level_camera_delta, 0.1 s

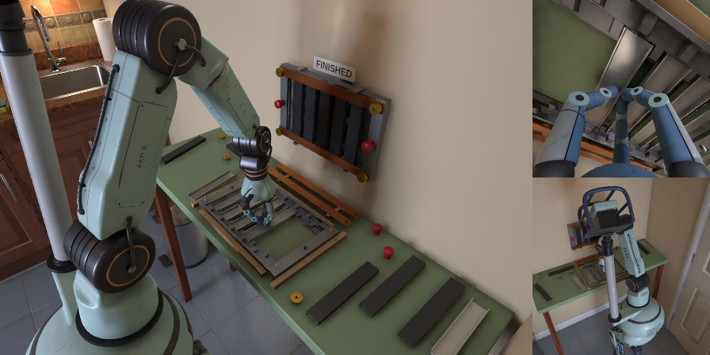R -19 657 694, 9 99 -5, -61 10 79, 7, tips 0 -14 147, 8 5 144, -9 6 145. Base. Camera 677, -1 59 80, 100 2 0

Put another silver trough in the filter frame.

R500498500500500500507t500500500i506504503m497503501 B500500500
